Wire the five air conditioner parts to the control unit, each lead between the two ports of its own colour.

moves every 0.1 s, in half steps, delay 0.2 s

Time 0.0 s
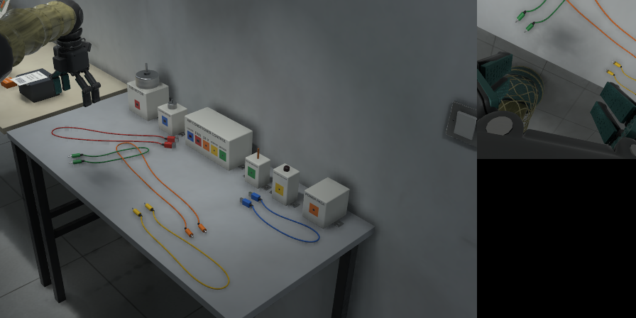C532 R392683620500600501580501440112e385606501

hold
B504500498
B513500492
R501502502 B525500484
B538499477
R504502501 B548499471
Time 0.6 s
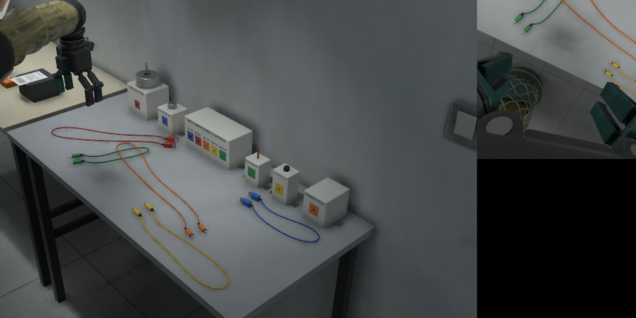C532 R397682621500600501578501438112e388606502

B555498468
B560498465
B563498464
B562498464
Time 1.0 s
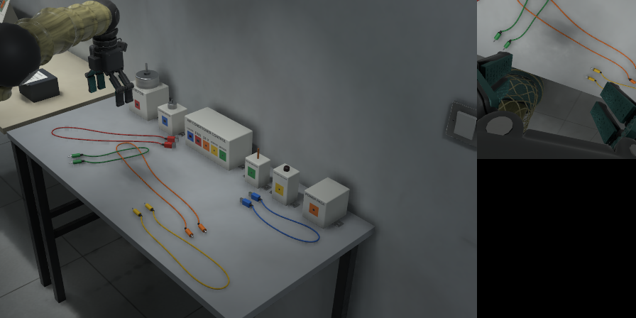C532 R422682622500600501572501431112e400606505

B559498465
B552498470
B542499476
B532499483
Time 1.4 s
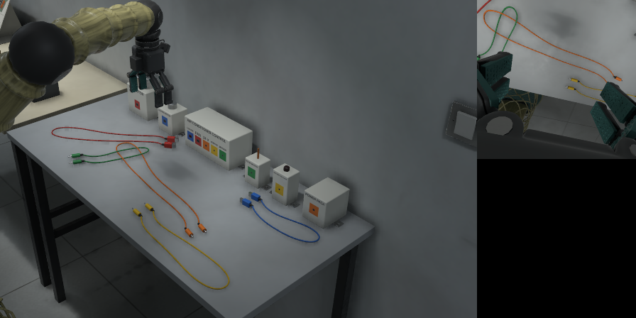C532 R448683622500600501564501423112e414606508

R493496502 B520500489
hold
hold
hold
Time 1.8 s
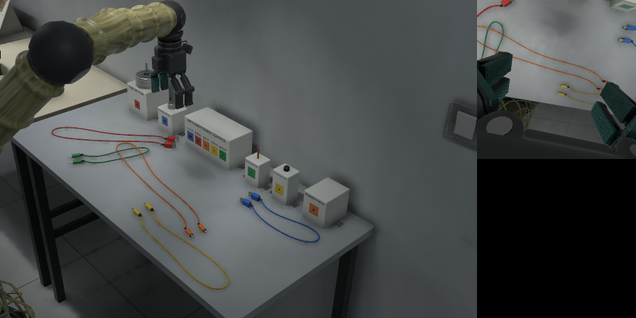C532 R457683622500600501562501421112e420606509

R500500500
hold
R500500500
hold
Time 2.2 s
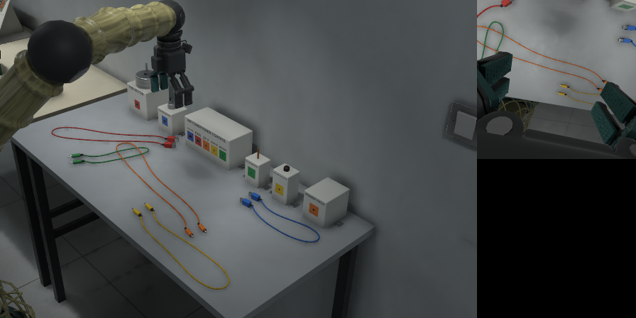C532 R457683622500600501562501421112e419606509

hold
hold
R490506512502506501495
R480514526503514503479
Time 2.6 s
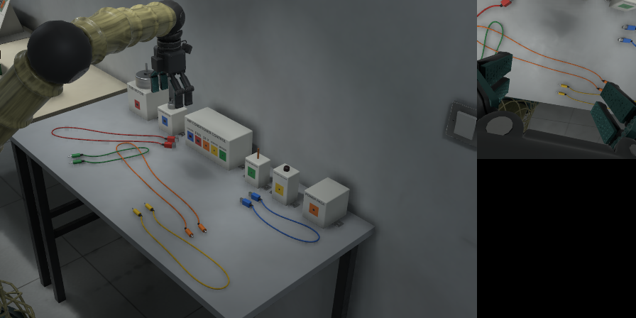C532 R457683622500600501561501421112e419606509

R466526544505526505500
R455538562509538507479e498490543
R448544574512544508500e496488549
R444546580514548508476e493484554
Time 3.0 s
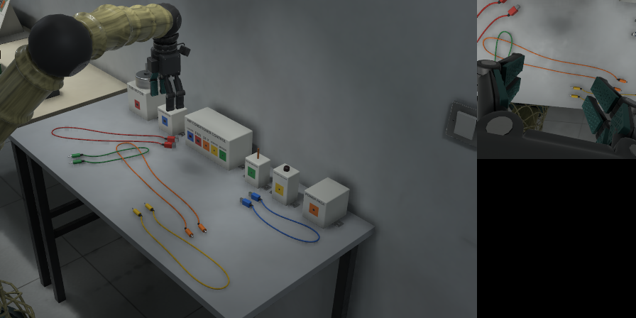C532 R450688631497600505545506411080e419604516

R441546581515548506500e485480558
R441548581515548504479e479478560
R444546578516546502500e474476563
R451540569516542502491
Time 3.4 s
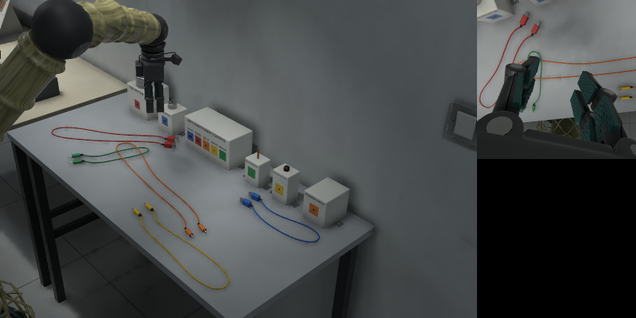C532 R438698649496599517510517402045e415599530

R463530550512530501500
R477518531508520500500
R487508515
hold
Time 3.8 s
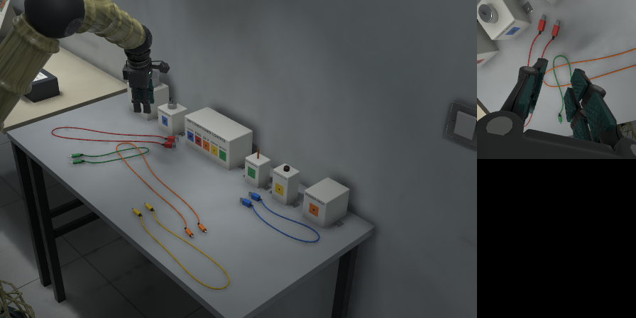C532 R430705660500597525487525404036e409595541

hold
hold
R504516507
R511538513
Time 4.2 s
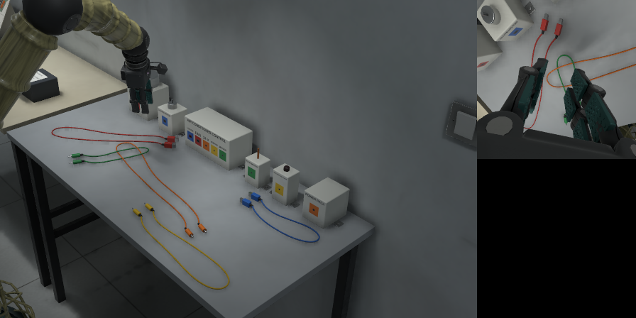C532 R430706661500597526486526404036e409594542

R522568525e529528544
R529592531e537540559
R532604534e539548567
R530600534
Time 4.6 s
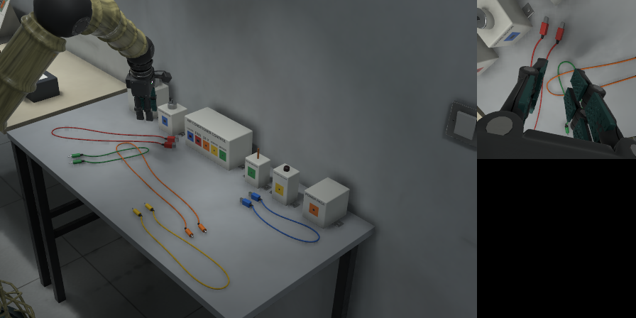C532 R434719666500597526486526404036e415600551

R521576527
R514548516
R507520506
R501506502
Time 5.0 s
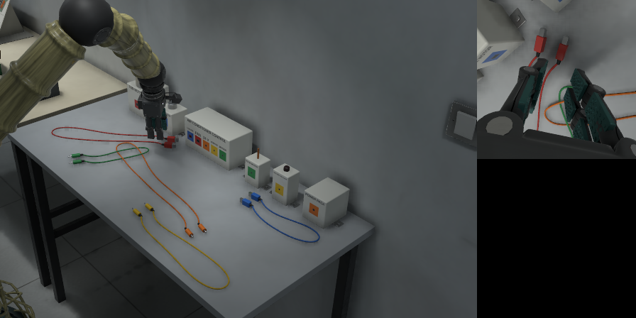C532 R439737671500597526486525404036e420609562

hold
hold
R500498500
hold
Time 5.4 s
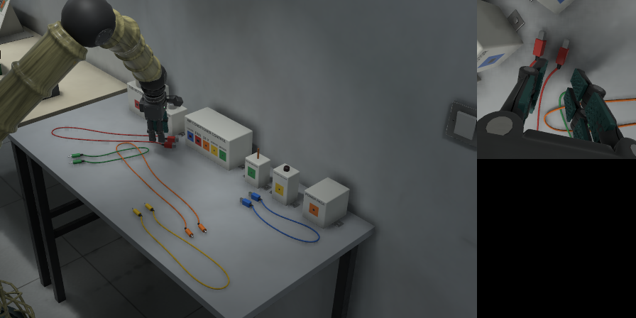C532 R439737672501597526486526404036e420609563

R500498500
hold
R500498500
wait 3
R496504501504500501495
R491512502510498503485
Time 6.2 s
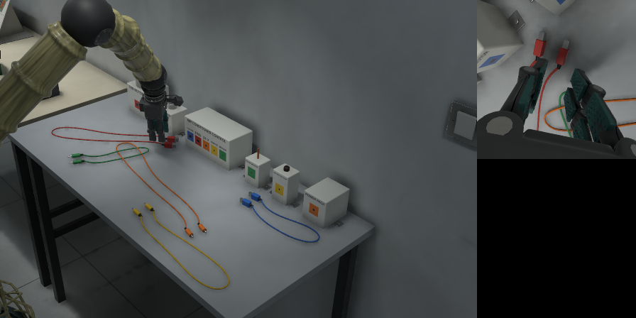C532 R440737672501597526486526404036e420609563

R489522503514498502500
R487530502516500502493
R488532505512500501500e518518497
R491530508508498500500
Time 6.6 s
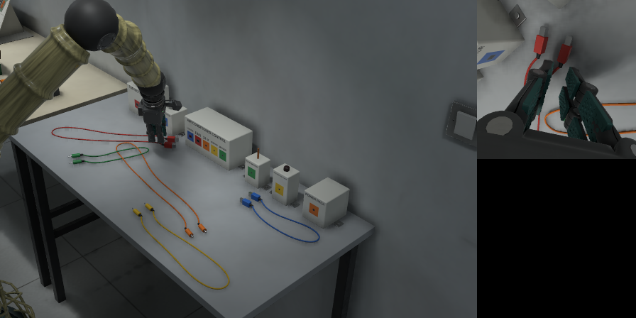C532 R437741672499594535486534407014e423611561

R496522507
R498512506
R499506504
R499506502
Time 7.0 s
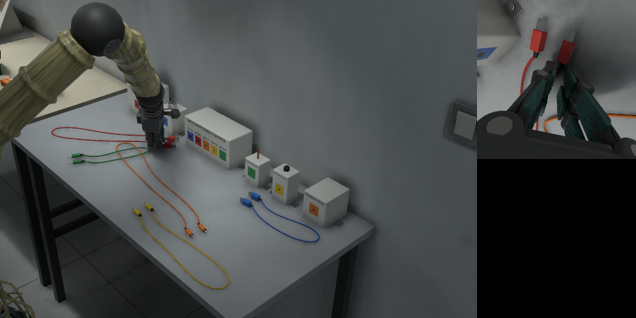C532 R436746674498592538487538408014e425614563

hold
hold
R500502500500500500493
hold
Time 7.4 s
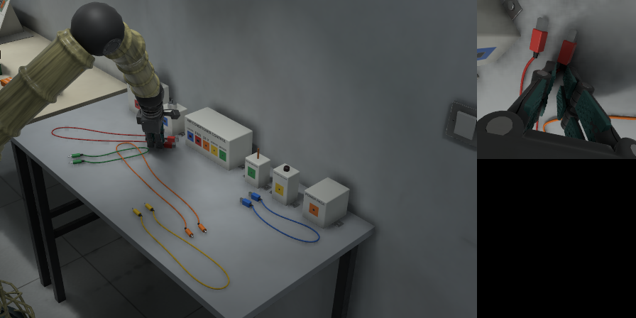C532 R436747674499592538487538408014e425614563

hold
hold
hold
hold
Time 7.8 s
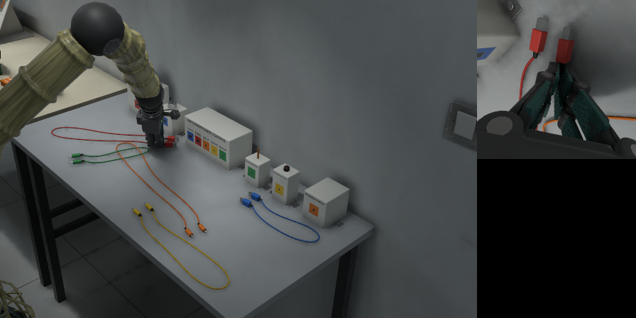C532 R436747674499592538487538408006e425614563

R499490502
R500480500498500501500
R499476498489500501500
R499480496479500502500
R498488493467500505500
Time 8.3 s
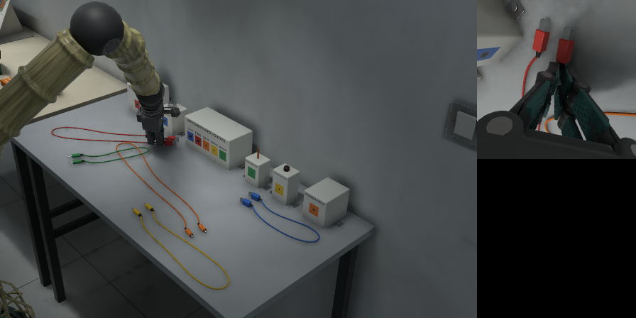C532 R437744674498594535487535407006e424613562

R499496489459500505500
R499500489457500506500e487512561
R496498491457500506500e488518565
R499500489455500506500e483520572
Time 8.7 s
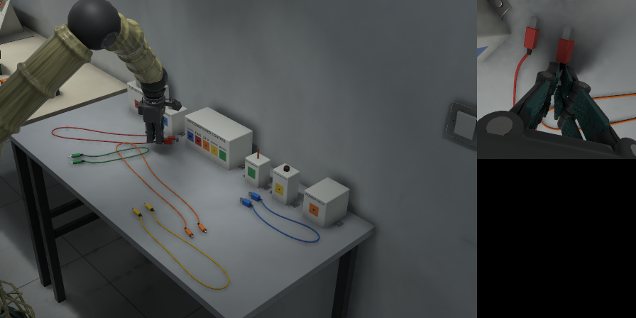C532 R436742671494599508486507401006e421614572

R497500489455500506500
R496500491455500506500
R499500489457500504500
R498506491462500504500
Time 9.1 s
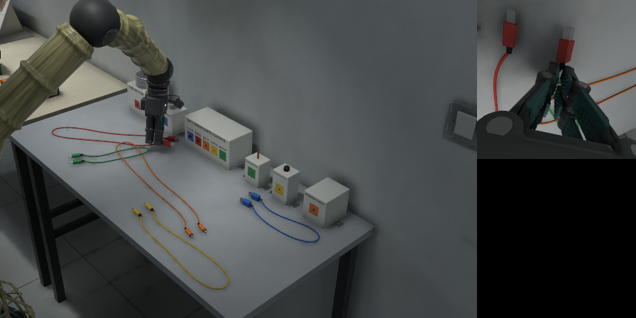C532 R436742669489596475486474404006e417618588

R498514493470500504500
R499520496482500503500
R501522498e506522516
R500516500498500499500e506514508
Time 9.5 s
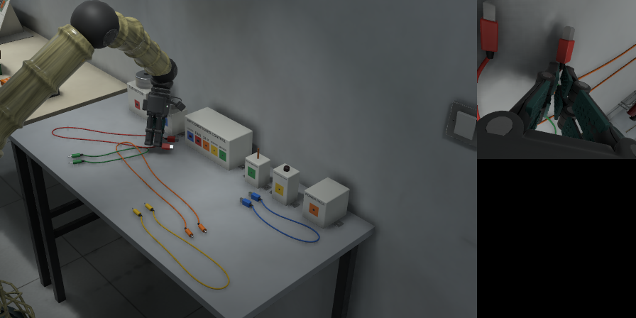C532 R435745668486588455487453412006e415625599

R499510504501500498500
R498508506511500499500
R499506504521500500500
R501506502529500500500
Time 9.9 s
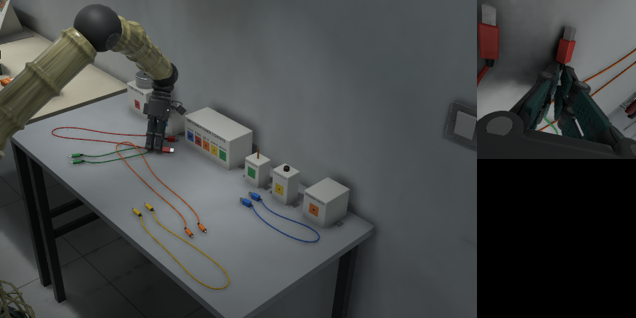C532 R435747668486589457487455412006e416626599

R501506502534502499500
R501506502533502501500
R499506502529500500500e528490437
R499508502527500499500
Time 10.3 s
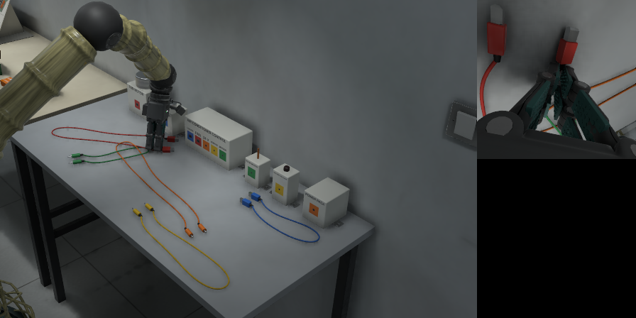C532 R436748669487597478486477404006e420621587

R499508502527500501500
R500510500524500503500
R500510500518502503500
R500510500510500503500
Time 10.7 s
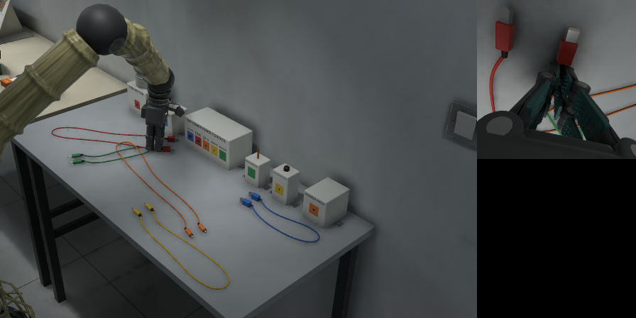C532 R436748669487599498486496401006e425619576

R500508500
R499500502
R499488502
R500466500
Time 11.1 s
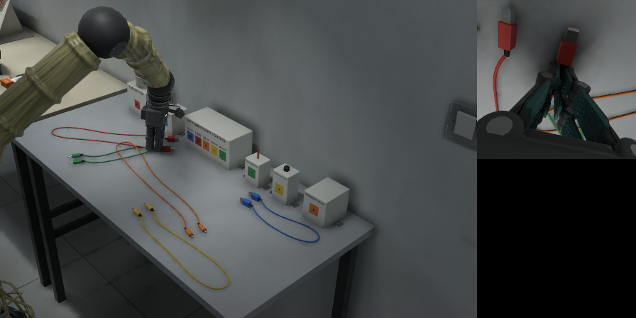C532 R436748669487599502486500401005e426619573

R501448498
R504446493500494500500
R512452487499482502500e507494469
R525470472497464503500e526514462
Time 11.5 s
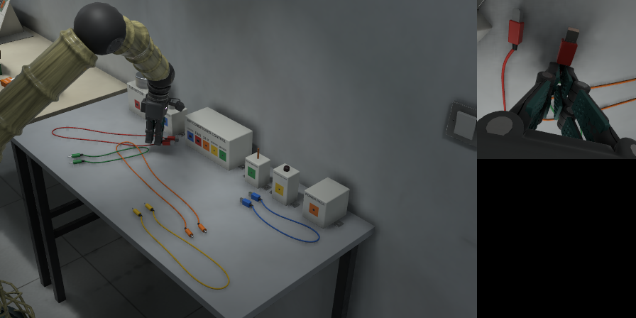C532 R436738668486599502488500401005e424615569

R540486455495446503500e534526460
R547498445495434505500e539532459
R549504443493428504500e536534462
R550506448493432502500e529530471
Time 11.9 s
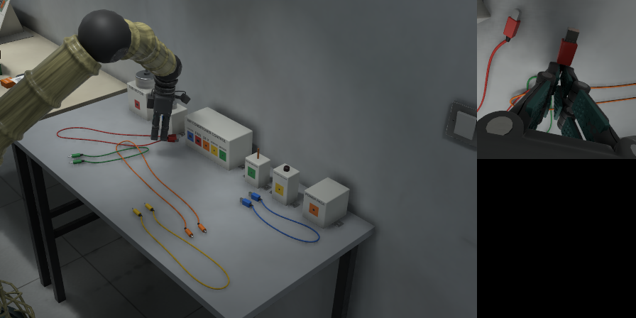C532 R444734659485599494525498403005e430620560

R548508457494440500500e523526477
R542508477496456501500
R536512498496474499500
R526510510498488499500
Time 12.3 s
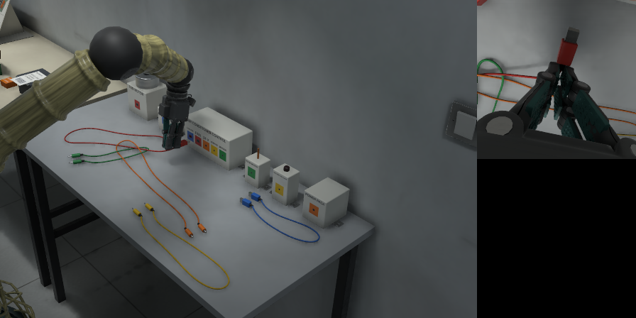C532 R454736650488598484564495424005e436626555

R513506512
hold
R499502502
R500500500501500498500
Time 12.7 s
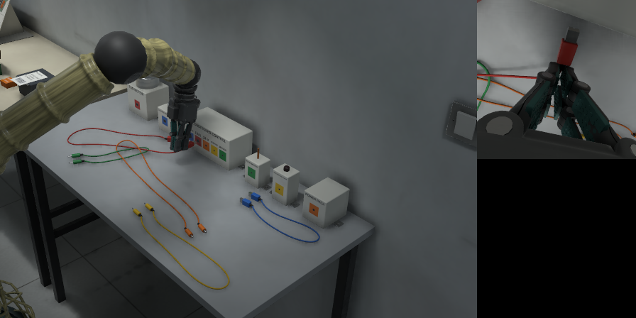C532 R458737652489598483568495427005e437628558

R500500500
hold
R499500502500502500500
R499502504504504501500
R500502508506506502500
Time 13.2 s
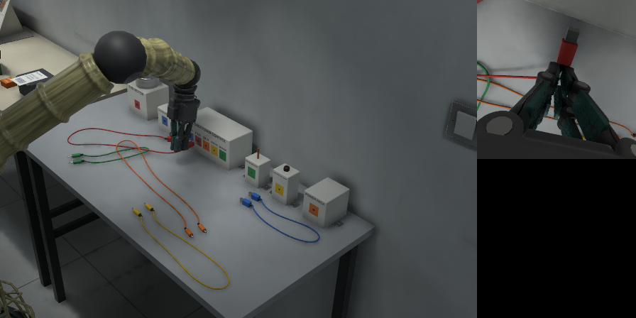C532 R458738652490598483568494427005e437628558

R503504511508508500500
R506504514508506500500
R505502512506504502500
R504500507
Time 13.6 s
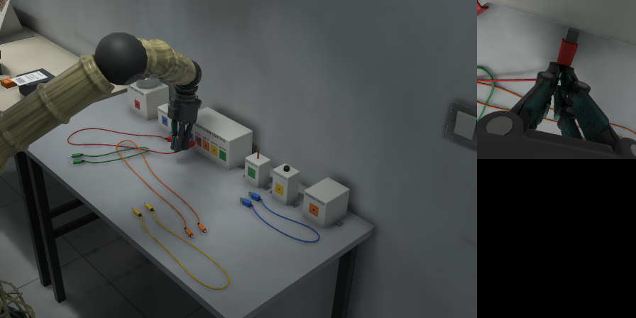C532 R459738654489599488565498424005e438629557

R503498505499500496500
R503498503498500493500
R501498504495498490500
R503500503494498486500e486486521
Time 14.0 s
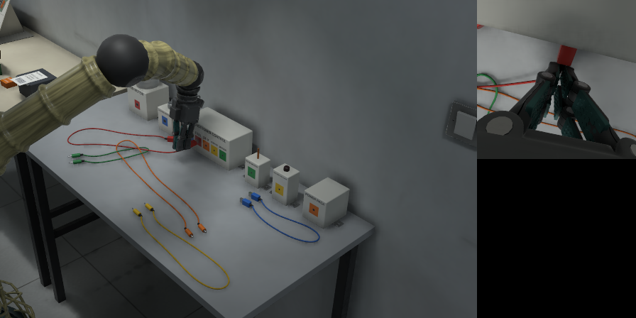C532 R460739655490599489564498423006e437628558

R503500503494496484500
R503500503496494484500
R503500503501492490500
R505498504505492495500
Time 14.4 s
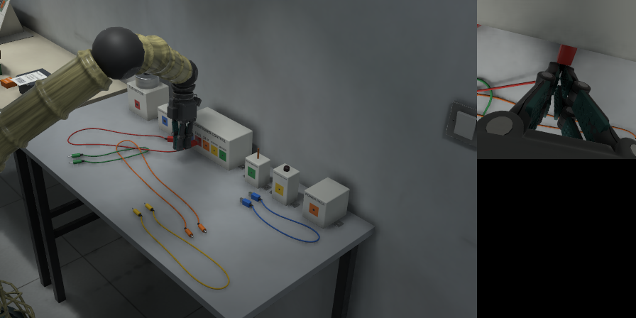C532 R460739655499599485565489425006e434625562

R506498502507496498500
hold
hold
R503500505
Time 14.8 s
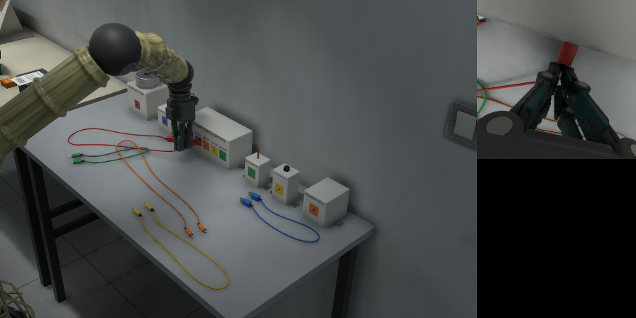C532 R461739656503599488567489427006e434624560

R507500506
R512500510
R515500515
R513498514
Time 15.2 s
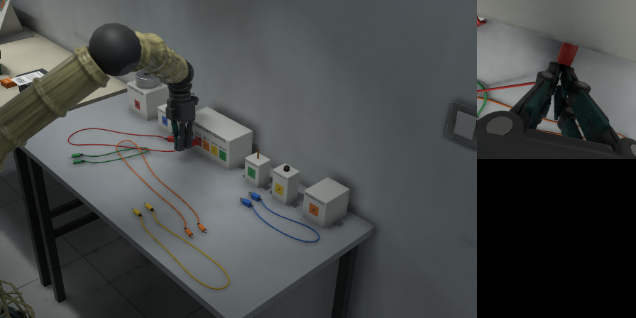C532 R461739656503599487567489427006e434625561

R513498512
hold
hold
R510500509
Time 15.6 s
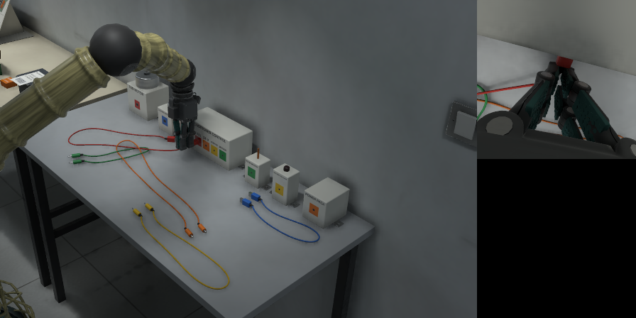C532 R462739657503599487567489427007e434626562

R513500512
hold
hold
R505500505
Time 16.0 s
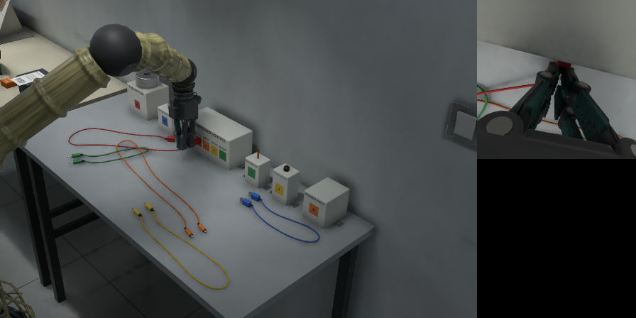C532 R462739657502599487567489427006e434626563

R498500499
hold
R498500499
hold
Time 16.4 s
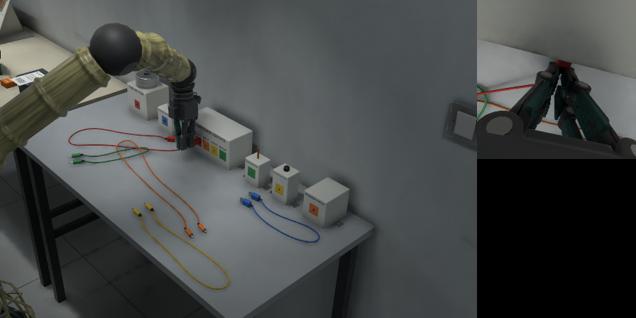C532 R462739657503599487567489427006e434625562

hold
R498500499500500500513
hold
hold
hold
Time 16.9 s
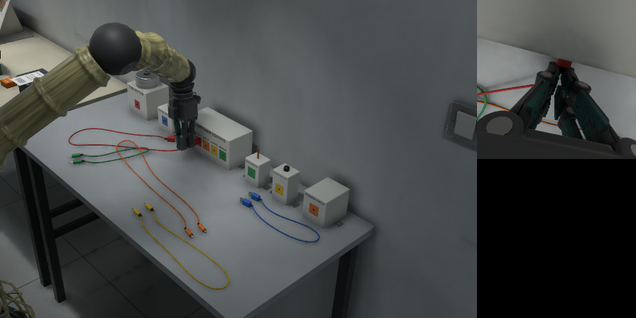C532 R462739657504599488567488427011e434625562

R498496499
R496488499
R491476502500504500500e498494491
R483466508503510503500
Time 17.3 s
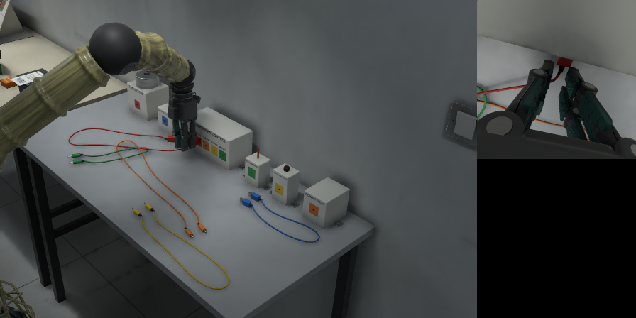C532 R462738657503599488567489427020e433624562

R473466521509522507505
R460476538514542508500
R451486555520558510506
R448494564526566510500e489486501
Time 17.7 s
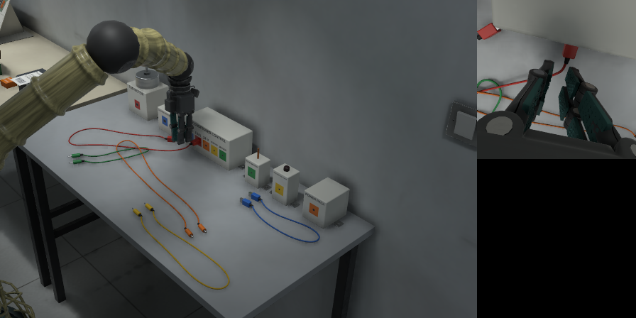C532 R457732660499600492557494418025e432621560

R448498564529570506504e482480503
R451502563530568502500e469466514
R457510554525556499500
R468524539519540499500
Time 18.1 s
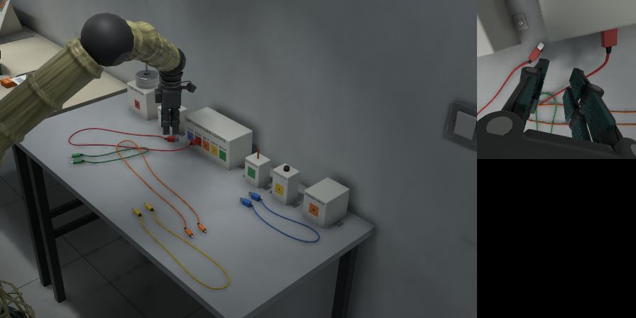C532 R447731674495599514511514402034e427616563

R484532520513524499500
R496530507
R499518502502502501503
R498508499500500500500
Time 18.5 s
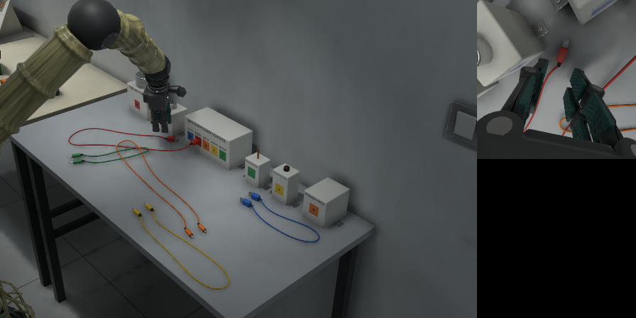C532 R441736681501597526485526405034e422613569

hold
hold
hold
hold
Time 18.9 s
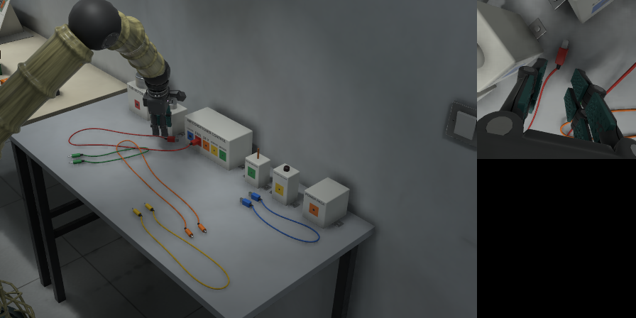C532 R441737681501596526485526405037e422613569

hold
hold
hold
R499502502
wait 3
R494508500506500500490
R487520501512498501477
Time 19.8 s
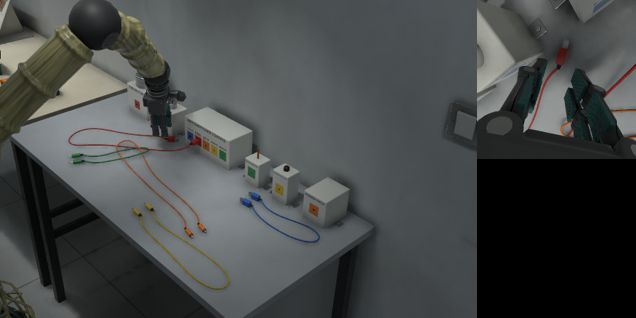C532 R441738682501596526485526405037e422613570

R484532504516498502500e521518485
R487538509516498502500
R491532508512498501500
R496520507
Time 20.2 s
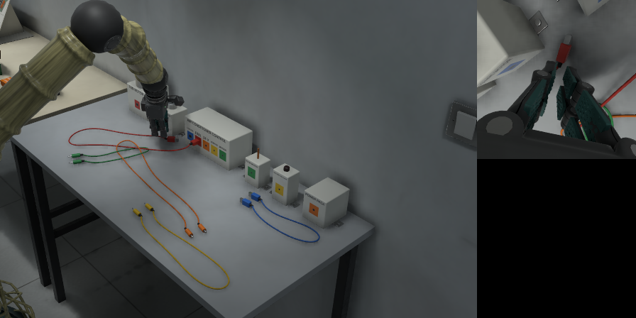C532 R438743682499594535486535407014e425616568

R496510505
R499506504
hold
hold
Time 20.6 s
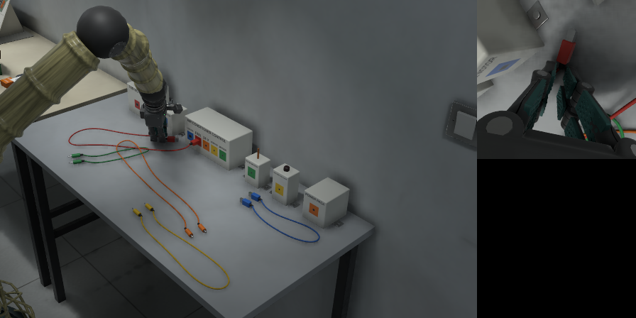C532 R438747684499592538486538409014e426618569

R499504502500500500493
hold
hold
hold
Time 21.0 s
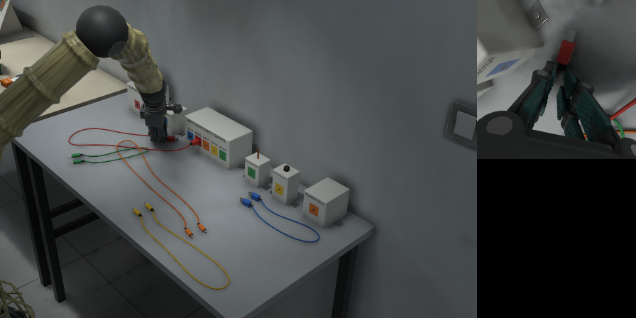C532 R438747684499592538486538408010e425617570

hold
hold
R500490500
R500480500498498501500
R496476501489488501500
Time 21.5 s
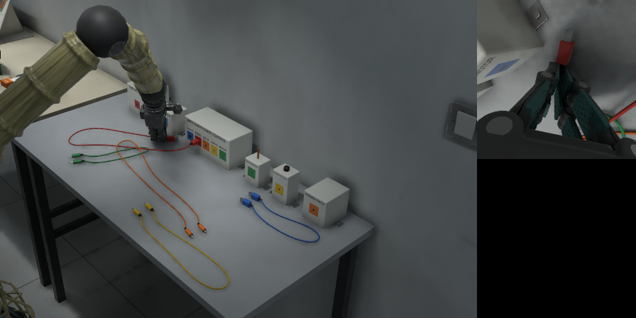C532 R438747684499592538486538408006e426617570

R494480500477478502500
R491488502466468501500
R487496501459460499500e504530551
R485500500455458496500
